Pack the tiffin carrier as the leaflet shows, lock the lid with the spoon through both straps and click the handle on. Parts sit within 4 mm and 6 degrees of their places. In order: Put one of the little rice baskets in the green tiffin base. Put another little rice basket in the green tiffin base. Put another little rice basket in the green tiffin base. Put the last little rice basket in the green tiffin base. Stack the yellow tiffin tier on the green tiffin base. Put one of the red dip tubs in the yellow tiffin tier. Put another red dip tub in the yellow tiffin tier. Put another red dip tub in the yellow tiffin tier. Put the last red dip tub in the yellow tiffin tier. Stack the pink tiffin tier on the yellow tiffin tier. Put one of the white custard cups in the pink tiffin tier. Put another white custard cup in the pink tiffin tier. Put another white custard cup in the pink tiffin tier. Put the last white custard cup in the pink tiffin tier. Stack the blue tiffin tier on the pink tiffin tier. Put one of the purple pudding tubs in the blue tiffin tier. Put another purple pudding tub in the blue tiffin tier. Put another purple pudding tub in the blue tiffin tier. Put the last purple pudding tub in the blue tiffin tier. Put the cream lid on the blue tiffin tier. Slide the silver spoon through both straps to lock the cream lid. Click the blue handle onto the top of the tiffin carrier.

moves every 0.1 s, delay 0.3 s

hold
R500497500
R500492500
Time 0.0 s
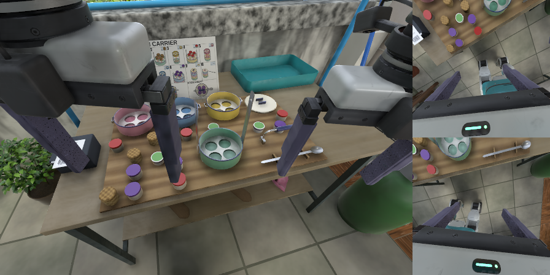C546 R548564289500600500599500488128e617508259 L471552283500600500599500488128e397497284

R500492500
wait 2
R500500500
hold
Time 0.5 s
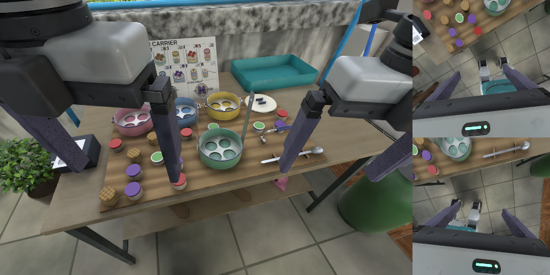C546 R548562289500600500599500488128e616507259 L471552283500600500599500488128e397497284

hold
B500500499
B503500494
B507500486
B512500476
B517499466
B522499457
R501501500 L501500501 B526499450
B529499443
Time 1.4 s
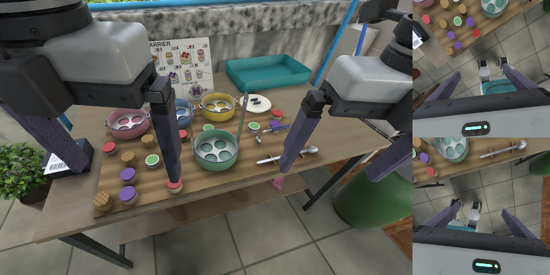C546 R548561289500600500599500488128e616507259 L471552283500600500599500488128e397497284

R501500500 B532498436
L501500500 B535498430
B537497426
B539497423
B540497421
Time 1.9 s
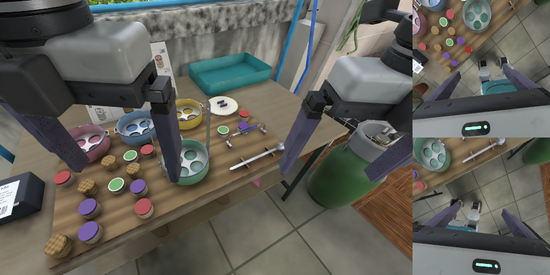C546 R549562288500600500599500488128e617507259 L471552283500600500599500488128e397497284

B540497420
B539497421
B539497423
B537498425
B535498429
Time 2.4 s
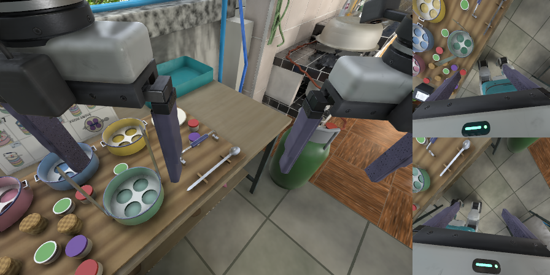C546 R549562288500600500599500488128e617507259 L471552283500600500599500488128e397497284

B533498434
B531498440
B527498447
B522499455
B518500463
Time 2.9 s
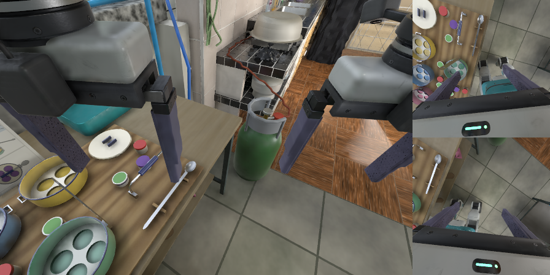C546 R549562288500600500599500488128e617507259 L471552283500600500599500488128e397497284

B514500472
R499500500 B509500481
R499500500 B504500491
L499500499 B501500500
B500500509
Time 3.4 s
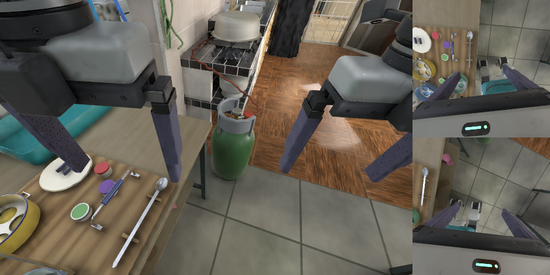C546 R549562288500600500599500488128e617507258 L471552283500600500599500488128e397497286

L499500500 B500500516
B500500523
B500500530
R499500500 B500500537
R499500501 B501500543
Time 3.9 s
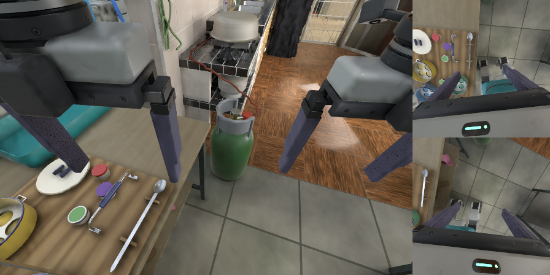C546 R548562288500600500599500488128e616507259 L471552283500600500599500488128e397497284

B501500549
B500500555
L499500499 B500500561
L499500499 B500500566
B500500570
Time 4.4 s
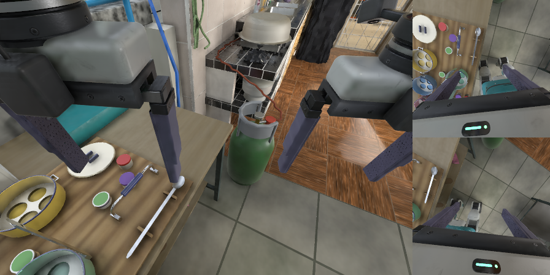C546 R548562289500600500599500488128e615507262 L471552283500600500599500488128e395497282

B500500573
B500500576
R499500500 B500500579
B500500581
B500500582
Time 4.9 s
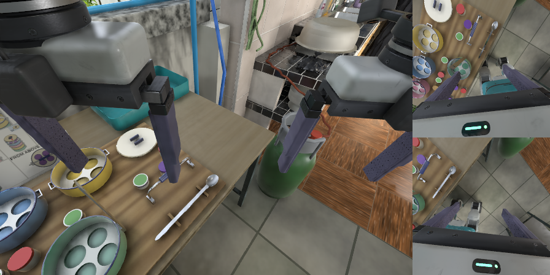C546 R548562289500600500599500488128e616507259 L470552283500600500599500488128e396497284

B500500582
B500500582
B500500582
B500500580
B500500578
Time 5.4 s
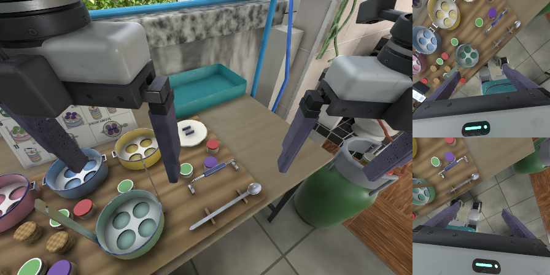C546 R548562289500600500599500488128e616507259 L470552283500600500599500488128e396497284

B500500575
B500500572
B500500568
B500500563
B500500558
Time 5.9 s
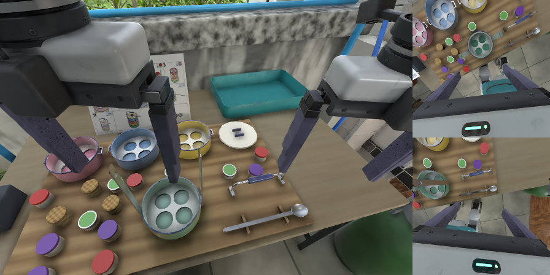C546 R548562289500600500599500488128e616507259 L470552283500600500599500488128e396497284

B500500553
B500500547
R501500500 B500500541
B500500534
B500500527
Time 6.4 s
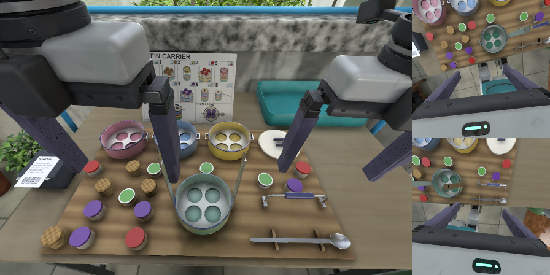C546 R548562289500600500599500488128e616507259 L470552283500600500599500488128e396497284

L501500500 B500500520
B500500512
R501500499 B500500505
hold
hold
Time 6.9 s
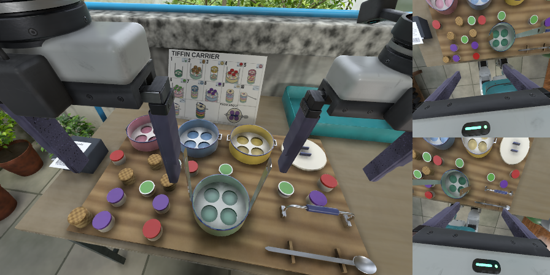C546 R548562289500600500599500488128e616507259 L471552283500600500599500488128e397497284

hold
R512506501500501500500 L497508510
R525512502500502500500 L494516520500499500494
R537518502500505500500 L493523529500494500500
R545522502500509500500 L491527535500488500476
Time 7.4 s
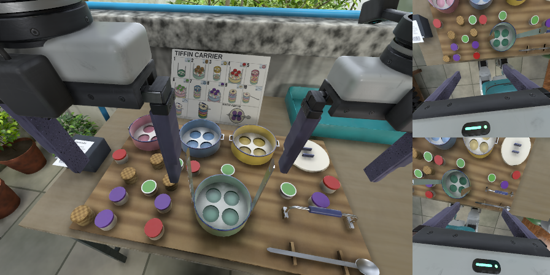C546 R548562288500600500599500488128e616507259 L471552283500600500599500488128e397497284

R549524503500511500500 L491529536500485500500e493515503
R549524503500510499500 L491528534501483500460
R549523503500510499500 L491528533501482500481
R547522503500510499500 L491528533501482500482
R539519502500507499500 L491529532501482500500
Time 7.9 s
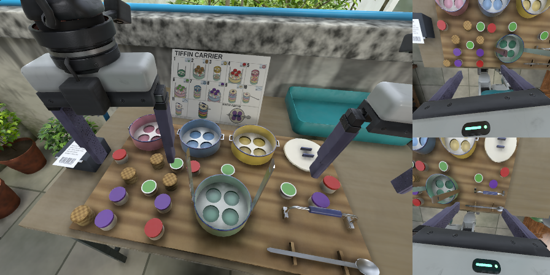C546 R569572290499600500597501476128e628519245 L467565299500600499600500503104e393506287

R527514502 L491529532501482500492
R514506502 L491530531501482500500
L492531530501482500500e503511506
R500500500 L493531530501483500500e504509506
L493532529501483500500
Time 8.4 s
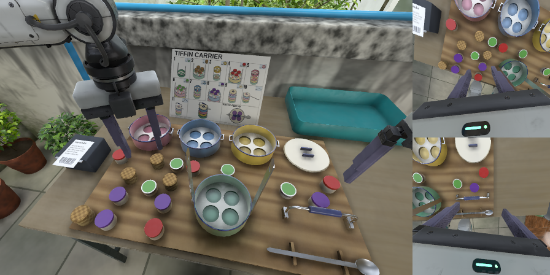C546 R591583291499600500593501463128e634528231 L462581317500600499593500537060e392514289

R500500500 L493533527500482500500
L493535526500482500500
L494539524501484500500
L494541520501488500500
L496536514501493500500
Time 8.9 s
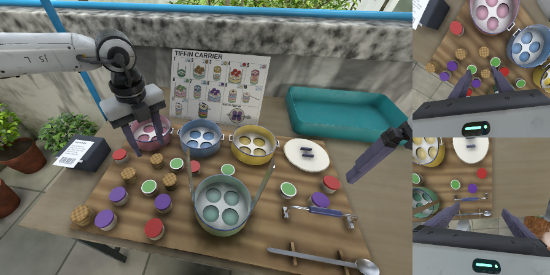C546 R592583291500600500593500463128e634528230 L457598333500600499575501566060e395521293

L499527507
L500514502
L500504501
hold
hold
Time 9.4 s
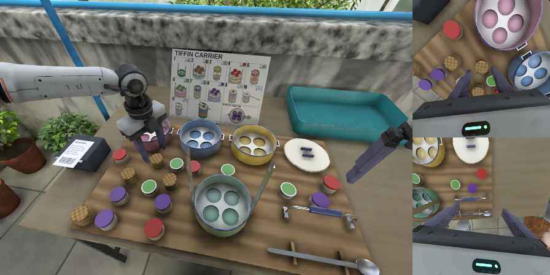C546 R592583291500600500593500463128e634528230 L455618342500600499562501579060e398530297

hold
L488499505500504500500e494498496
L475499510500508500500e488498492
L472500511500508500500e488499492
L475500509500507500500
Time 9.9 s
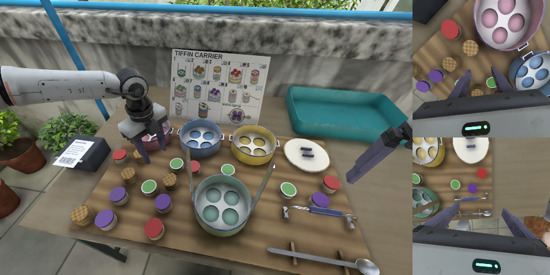C546 R592583291500600500593500463128e634528230 L455619342500600500562500579060e398531297

L485500505500505500500
L495500502
hold
hold
L500494500500491499500
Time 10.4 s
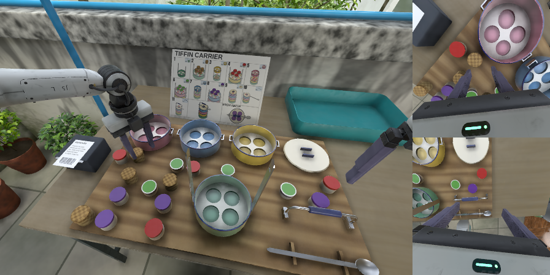C546 R592583291500600500593500463128e634529230 L443619347500600500571500570060e393531294

L499488500499482499500
L497488501499474498500
L496491502499469498500
L495493502498467497500
L494495502499467497500
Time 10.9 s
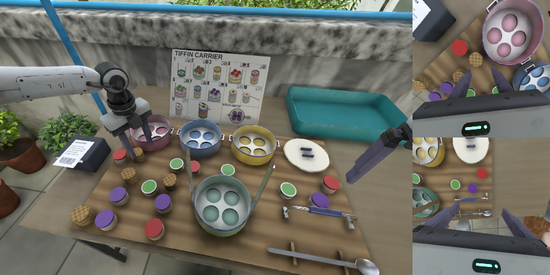C546 R592583291500600500593500463128e634529230 L443616347501600499562500579060e393530294

L492498503500467497500e492496493
L491500503500467497500
L492502503500467497500
L493504504500467497500
L494507503501467497500
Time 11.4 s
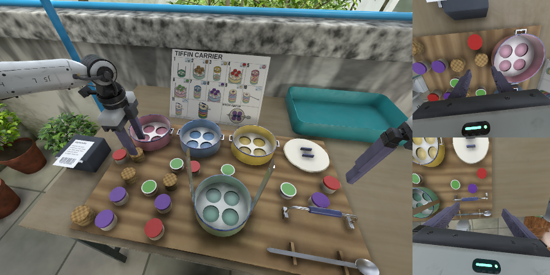C546 R592583291500600500593500463128e634529230 L439613348507600500505500600060e389529291

L495509503502468497500
L496511502501473498500
L498511502501480499500
L499507501501489499500
hold
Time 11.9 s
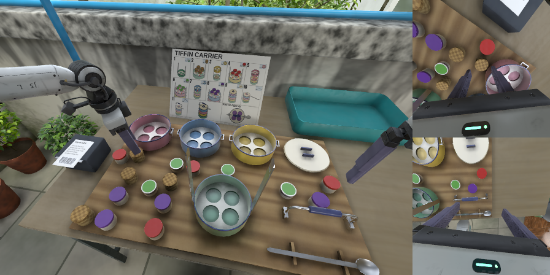C546 R592583291500600500593500463128e634528230 L436616350511599507445500583060e385530287

hold
L501500500
hold
hold
L500508500
L499516500
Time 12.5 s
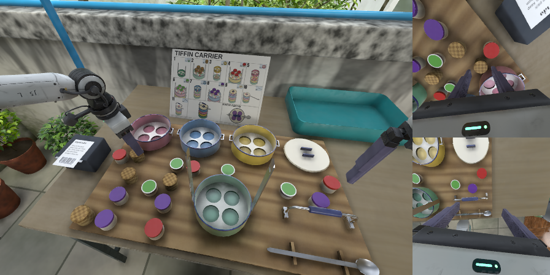C546 R592583291500600500593500463128e634528230 L435619350510599510430500571060e384531286

L499519500
L500517500e504503504
Re500497499 L500510500
L500502501
hold
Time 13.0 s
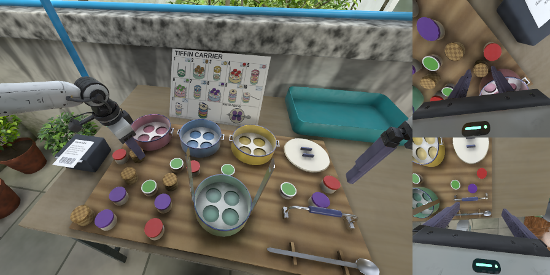C546 R592583291500600500593500463128e634528230 L435625350510599510430500572060e385533287

L500500499500500501482
L500500500
L500500500500500500500
hold
hold
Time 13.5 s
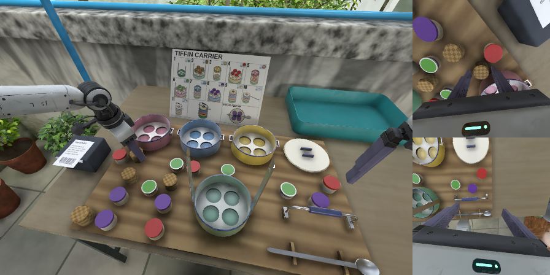C546 R592583291500600500593500463128e634528230 L435627350510599510430500572060e386533288

hold
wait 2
L500488500
L502475498
L508466489
L514464479500501500500
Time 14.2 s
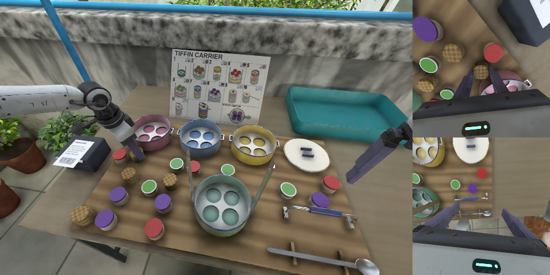C546 R592583291500600500593500463128e634528230 L435627350510599510430500572046e386533288

L520468470500502500500
L524474463499503500500
L527479460499503500500
L528482459499504500500
L528485458499504500500e501490499
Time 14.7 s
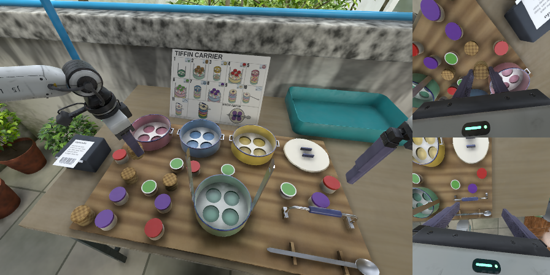C546 R592583291500600500593500463128e634528230 L442609340510599511432499573046e382527283

L529487457499504500500e504489502
L530488457499504499500e508489505
L530489458499504499500
L531489459499505500500
L532489460499505500500
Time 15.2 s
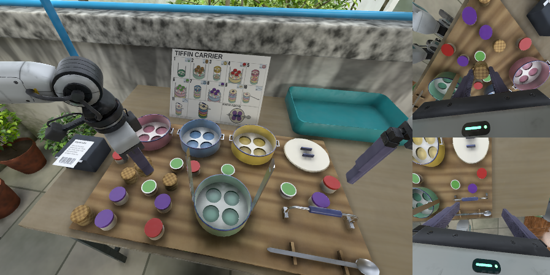C546 R592583291500600500593500463128e634528230 L457600317510599510437499577046e381522282

L535489462499504500500
L538489465499504499500e535482521
L542489472499504499500e543481521
L546490480499504499500e549484521
L548492495499504499500e550489518
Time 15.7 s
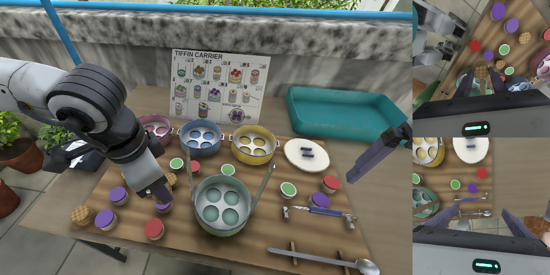C546 R592583291500600500593500463128e634528230 L475594295511599509443499582046e392515290

L548494509500504499500
L544497523500504499500
L540500532500504499500
L538505536500503499500
L535509535501502499500
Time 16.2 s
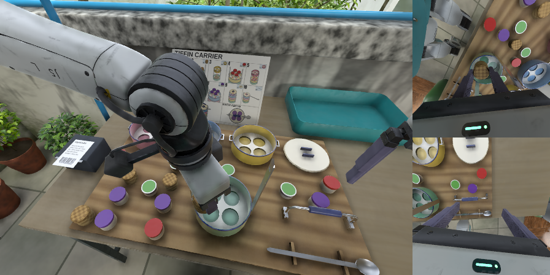C546 R592583291500600500593500463128e634528230 L500590291511599507450500586046e418507300

L526513527
L515515518
L506510509
L501503504
hold
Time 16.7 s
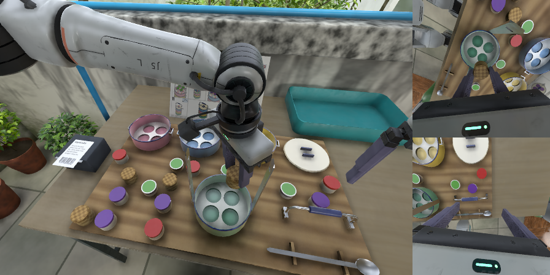C546 R592583291500600500593500463128e634528230 L518594307512599506453501588046e435513305

hold
L500510500
L500521500
L500532500
L500538501
